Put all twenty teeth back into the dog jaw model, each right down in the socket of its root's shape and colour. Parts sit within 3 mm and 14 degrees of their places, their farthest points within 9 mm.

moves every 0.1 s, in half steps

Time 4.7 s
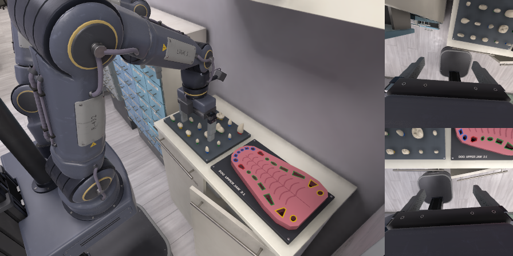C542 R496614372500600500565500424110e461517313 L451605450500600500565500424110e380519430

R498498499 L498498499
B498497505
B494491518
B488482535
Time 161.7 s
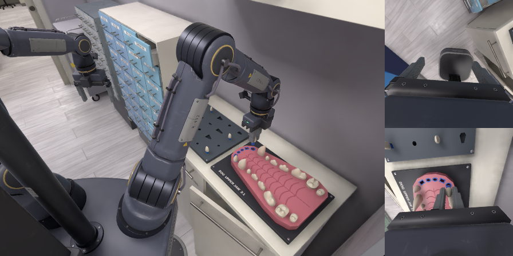C542 R549649393500600500581500558015e502544351 L396627436500600500599500489110e357541373

R500520494
R499510497
hold
R498498499
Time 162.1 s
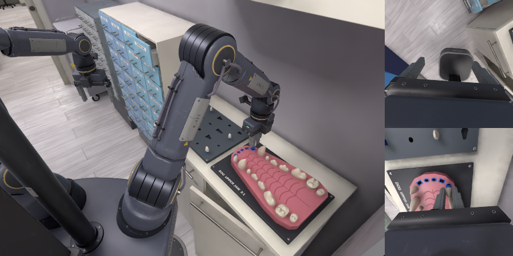C542 R549652392500600500581500558015e502544352 L396627436500600500599500489110e357541373

hold
R498498499
R498502499
R498508499
R499510497
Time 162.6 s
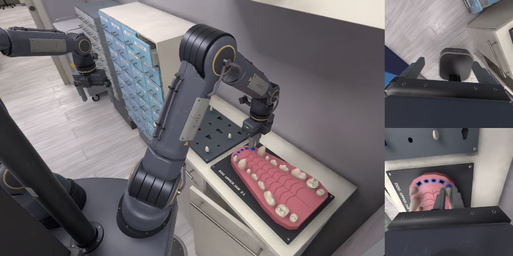C542 R549653392500600500581500558015e503545353 L396627436500600500599500489110e357541373

R501510498
R498510499
R498510499
R499510497
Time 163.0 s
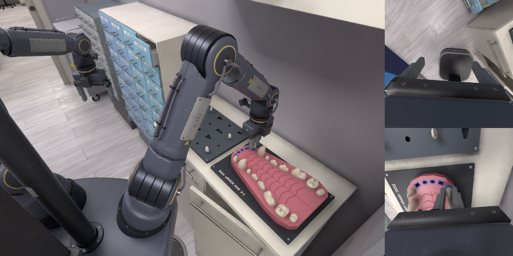C542 R549656392500600500581500558015e503545354 L396627436500600500599500489110e357541373

R499512497
R498512499
R498510499
R498510499
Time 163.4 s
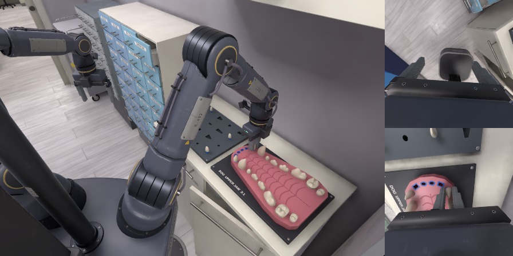C542 R549658392500600500581500558015e504546356 L396627436500600500599500489110e357541373

R498510499
R498512499
R498516499
R498512499
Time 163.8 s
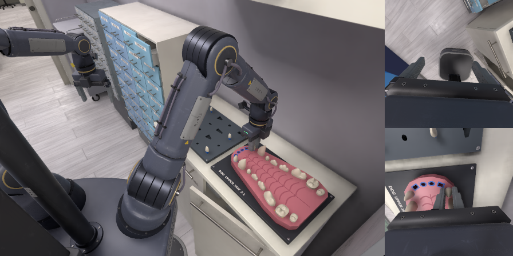C542 R549658392500600500581500558015e504547356 L396627436500600500599500489110e357541373

R498508499500500500510
R498502499
R498500499
R498498499
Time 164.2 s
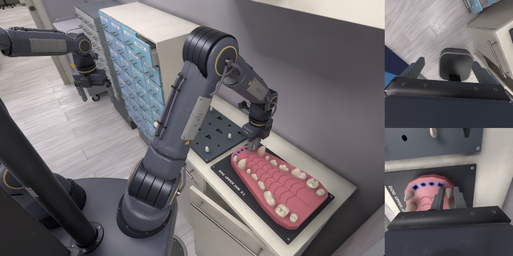C542 R549659392500600500581500558025e504547356 L396627436500600500599500489110e358541373

R499498497500500500500
hold
hold
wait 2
R498482499
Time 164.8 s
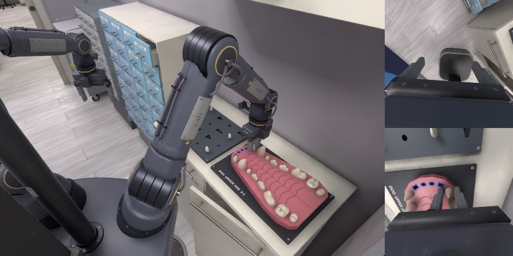C542 R549658392500600500581500558025e504547356 L396627436500600500599500489110e357541373

R495466503e486490491
R483458520
R468460538
R451466557
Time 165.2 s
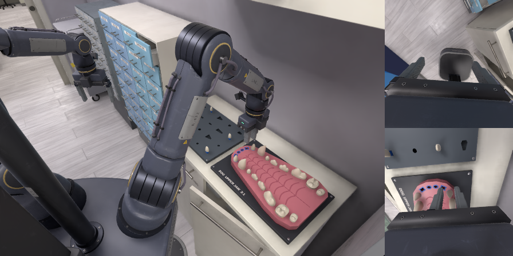C542 R545651398500600500581500558025e501544354 L396627436500600500599500489110e357541373

R440474573
R431480585
R432486583
R431490585
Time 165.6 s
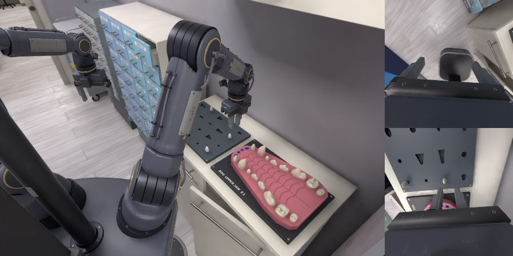C542 R531647415500600500581500558025e496544359 L396627436500600500599500489110e357541373

R430494584
R426496587
R430498584
R431502585
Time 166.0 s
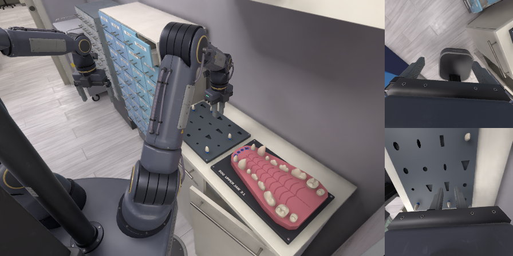C542 R517646433500600500581500558025e490547370 L396627436500600500599500489110e357541373

R432504583e462530561
R429508586
R432510583
R435516581
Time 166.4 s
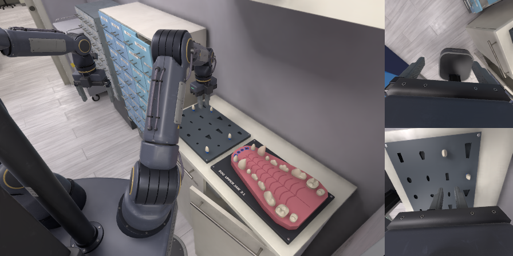C542 R503649451500600500581500558025e482554382 L396627436500600500599500489110e357541373

R439520574
R450526561
R461532548
R478538526
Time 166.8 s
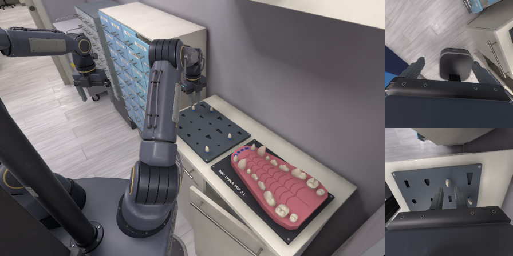C542 R493655463500600500581500558025e477564392 L396627436500600500599500489110e357541373

R490542511
R497534501
R500522500
R501512498
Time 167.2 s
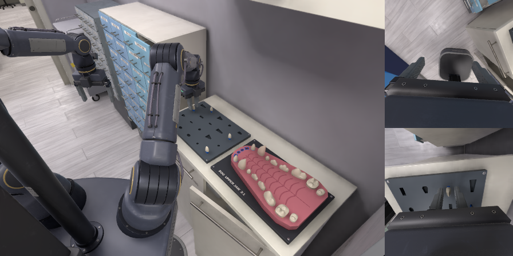C542 R492661464500600500581500558025e477567395 L396627436500600500599500489110e357541373

hold
hold
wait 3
R501498496
hold
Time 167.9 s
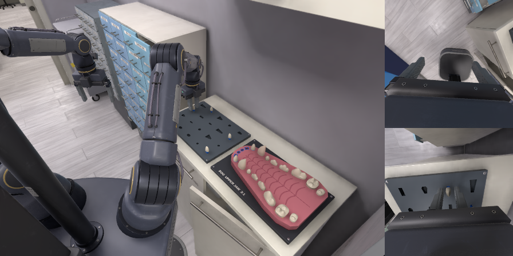C542 R493662464500600500581500558025e477567395 L396627436500600500599500489110e357541373

hold
hold
R499498497
R499498497500500500475
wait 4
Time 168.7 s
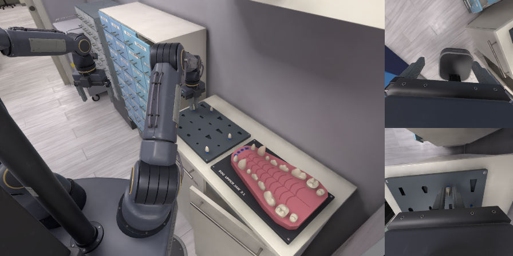C542 R493662464500600500581500558011e477567395 L396627436500600500599500489110e357541373

hold
hold
hold
R499480497
R499462496
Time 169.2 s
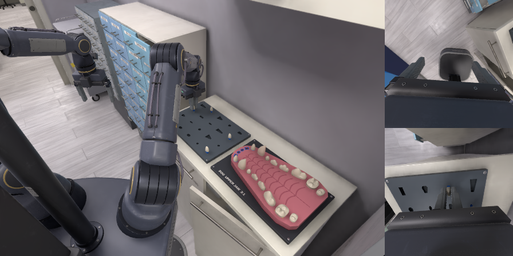C542 R492660464500600500581500558010e477567395 L396627436500600500599500489110e357541373

R508452484500508500500
R516452465500518500500
R529454440500528500500
R539458416500534500500e507442441
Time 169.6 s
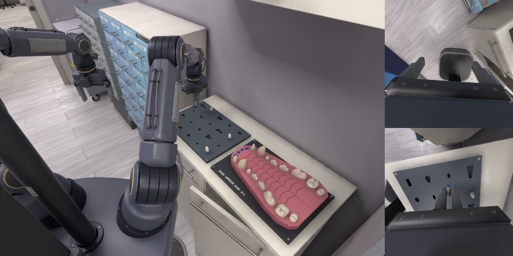C542 R496651457500600500587500549010e478559388 L396627436500600500599500489110e357541373

R546468401500536500500e510442434
R550474396500534500500e514448433
R550480396498534499500
R550482395498536499500
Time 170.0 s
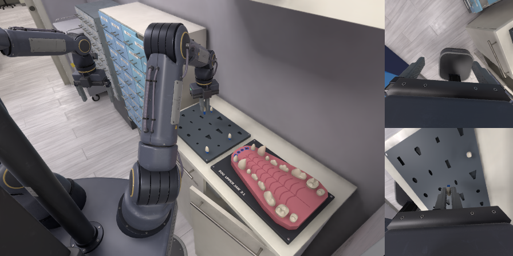C542 R506645436500600500597500525010e481547373 L396627436500600500599500489110e357541373

R550486396500536500500
R553490393500536500500
R552494391498536499500
R550496395498534499500
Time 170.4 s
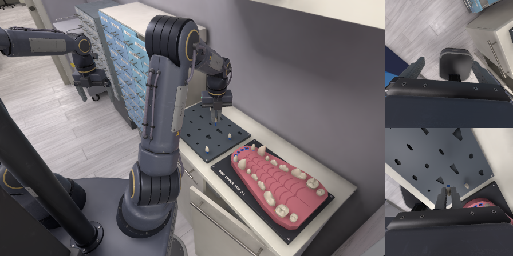C542 R516643415500600500600500499010e486540357 L396627436500600500599500489110e357541373

R550500395500534500500
R550504396500534500500
R545510405498536499500
R541516415498536499500
